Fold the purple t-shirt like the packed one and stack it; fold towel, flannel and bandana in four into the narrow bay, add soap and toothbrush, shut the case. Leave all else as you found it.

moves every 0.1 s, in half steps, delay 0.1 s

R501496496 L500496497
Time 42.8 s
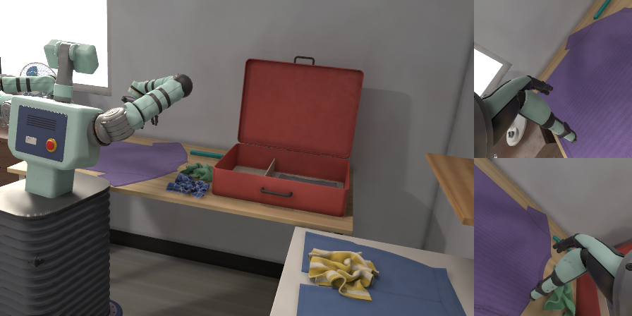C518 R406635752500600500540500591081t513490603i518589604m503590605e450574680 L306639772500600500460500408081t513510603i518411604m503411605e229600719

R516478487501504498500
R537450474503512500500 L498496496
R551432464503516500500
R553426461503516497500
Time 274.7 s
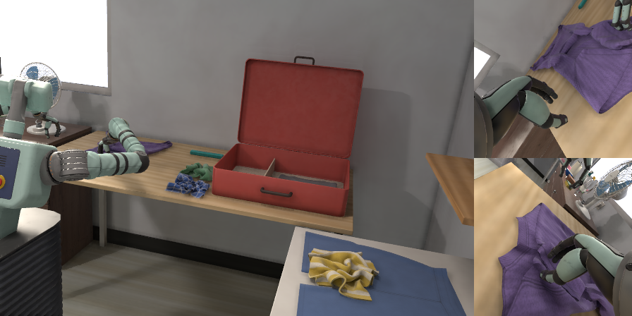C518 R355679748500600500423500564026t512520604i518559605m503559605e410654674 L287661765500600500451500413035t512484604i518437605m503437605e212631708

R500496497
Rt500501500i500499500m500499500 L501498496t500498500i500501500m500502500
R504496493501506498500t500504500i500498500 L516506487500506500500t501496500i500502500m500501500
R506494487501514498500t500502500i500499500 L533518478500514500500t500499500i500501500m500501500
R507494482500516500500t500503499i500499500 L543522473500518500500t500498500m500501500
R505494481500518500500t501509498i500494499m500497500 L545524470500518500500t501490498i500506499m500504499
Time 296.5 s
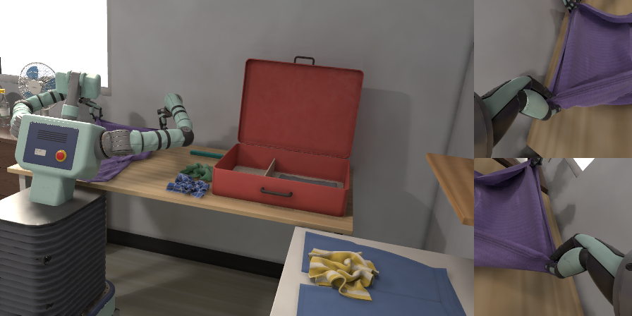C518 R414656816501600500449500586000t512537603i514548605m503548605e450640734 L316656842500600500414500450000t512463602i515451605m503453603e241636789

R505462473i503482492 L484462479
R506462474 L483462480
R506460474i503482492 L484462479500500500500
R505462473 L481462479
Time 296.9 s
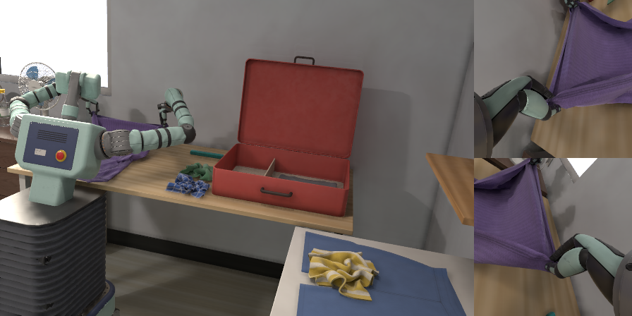C518 R415648811500600500449500586000t512537603i513548605m503549605e452636730 L313648837500600500414500450000t512463602i515451605m503453603e238632786

R505464475 L483464480
R501476486 L490476487
hold
R501498498
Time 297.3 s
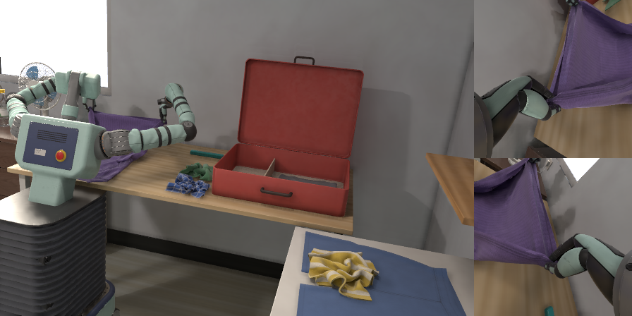C518 R415643807500600500449500586000t513537603i515548605m504548605e453632728 L310642834500600500414500450000t512463602i515451605m503453603e235628784

hold
hold
R504512511503502500500 L501510511503500500500
R508526525506502499500 L505526525506500499500
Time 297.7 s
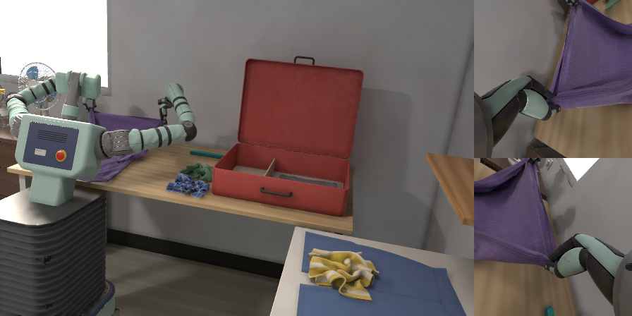C518 R415643807500600500449500586000t513537603i515548605m504548605e453632728 L310643835500600500414500450000t512463602i515451605m503453603e235628784

R510534532506500499500 L509534533507500498500
R509534533507500498500 L508532535507498498500
R509532530507500498500 L507532532507498498500
R508530528507500498500 L507532529508500499500
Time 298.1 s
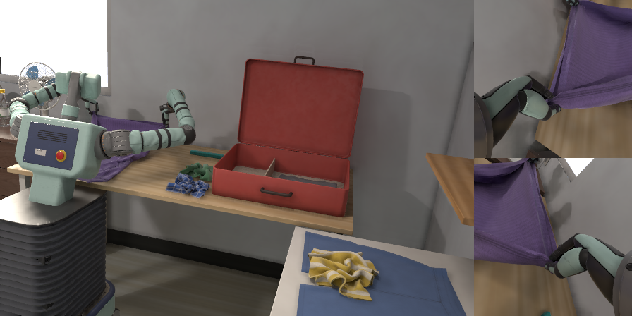C518 R417651815501600504449497586000t513537603i515548605m504548605e452637730 L312651843501600504414503449000t512463602i515451605m503453603e238633786

R510532529507502498500 L507532529508500499500
R509532530507502498500 L507532532507500498500
R509532530507500498500 L507532532507500498500
R510532532507500498500 L507532532510500498500
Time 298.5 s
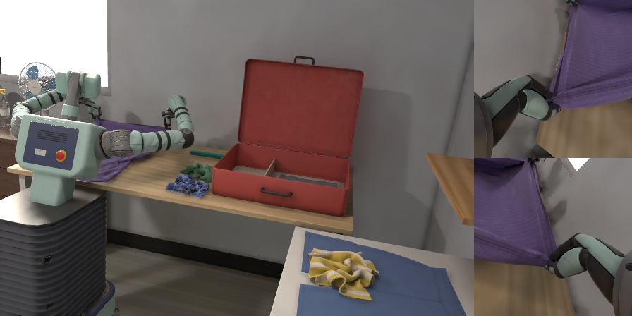C518 R419659822502600509450493586000t513537603i515548605m504548605e450642733 L314658850503600509414507450000t512463602i515451605m503453603e241638788

R509532530508502496500 L507532532
R509532530508502496500 L507532532507498498500
R509532530508500499500 L509532530508498499500
R510530529508500499500 L507532529508500499500
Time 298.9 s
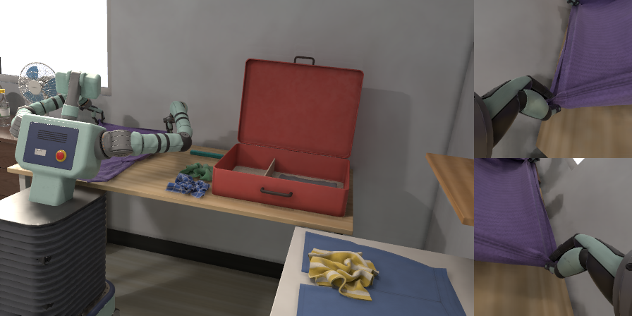C518 R422666830504599514450490586000t513537603i515548605m504548605e447647736 L316666858504599514414510450000t512463602i515451605m503453603e244643790

R509526523 L505526525507500498500
R506524518504502498500 L505522519507500498500
R503520515505502497500 L503520515
R503520515505500497500 L503520515504500498500
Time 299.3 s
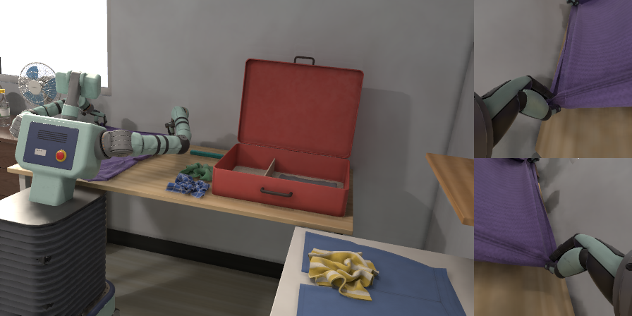C518 R423673835504598518450487586000t513537603i515548605m504548605e445652739 L317673863505598518414513451000t512463602i515451605m503453604e248648791

R506520515504500498500 L503520515506498499500
R506522515504500501500 L503522515506498499500
R504522514506500499500 L503522515
R504520514 L504520514504500498500
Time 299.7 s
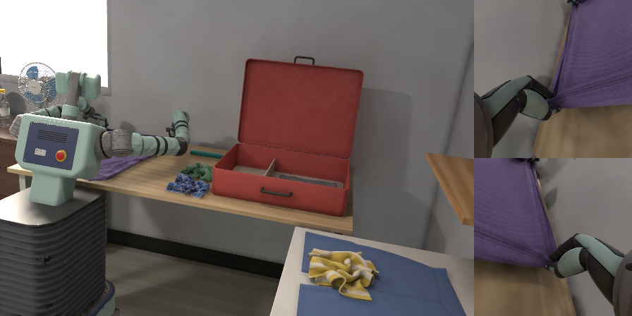C518 R424678840505598521449485585000t513537603i515548605m504548605e442655741 L318678867505598521414515451000t512463602i515451605m503453604e250651791

R504518514504502498500 L504520514506500499500
R506518515504502498500 L503520515506500499500
R504520514504500498500 L503520515
R504520514504500498500 L503520515503500500500
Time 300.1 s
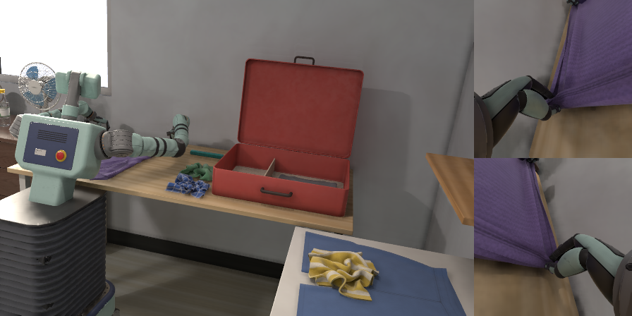C518 R425683844506597523450483585000t513537603i515548605m504548605e440657742 L319683871506597524414517451000t512463602i515451605m503453604e253654792

R502510507 L502510507503500500500
R500500500
L498496496
hold
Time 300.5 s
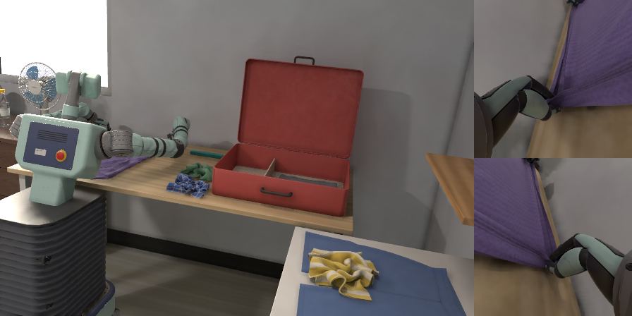C518 R426686845506597524449482584000t513537603i515548605m504548605e438658744 L320686873507597525414518452000t512463602i515451605m503453604e255656792

hold
hold
L507486495
L516478493
L522474489
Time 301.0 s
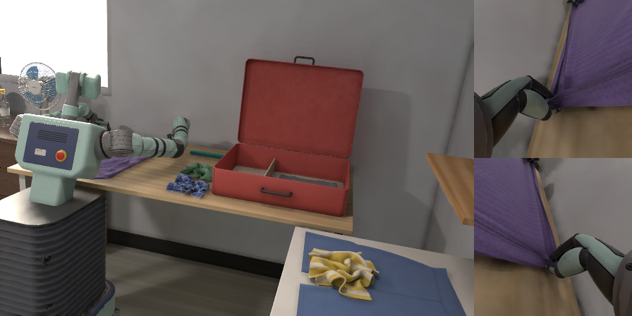C518 R426686845506597524449482584000t513537603i515548605m504548605e438658744 L320685873507597525414518452000t512463602i515451605m503453604e256655792

L522474489
L520476488
L519476490
L520474491
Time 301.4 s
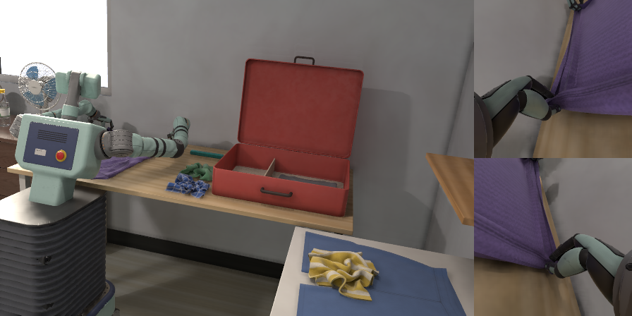C518 R426686845506597524450482584000t513537603i515548605m504548605e438658744 L325680871506597525414518452000t512463602i515451605m503453604e257653793

L522474489
L520476488
L520476491
L522476489
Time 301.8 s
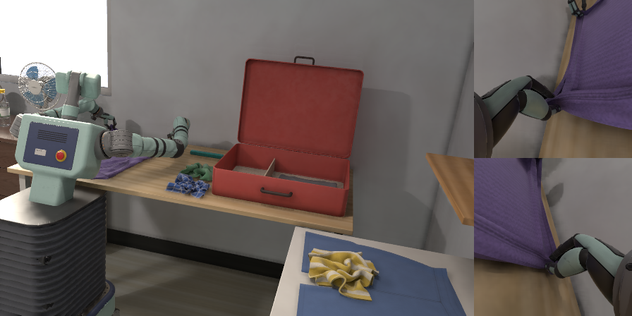C518 R426686845506597524450482584000t513537603i515548605m504548605e438658744 L330676870506597525414518452000t512463602i515451605m503453604e260651794

L525478489e519484505
L525478489
L525478489
L526478490
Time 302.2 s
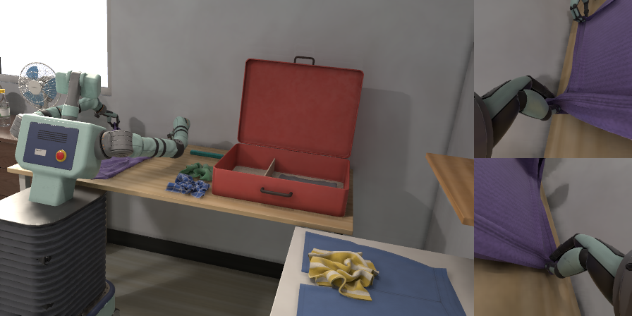C518 R426686845506597524450482584000t513537603i515548605m504548605e438659744 L335671868506597525414518452000t512463602i515451605m503453604e262647795

L526478490
L525478489
L525482489
L523496491
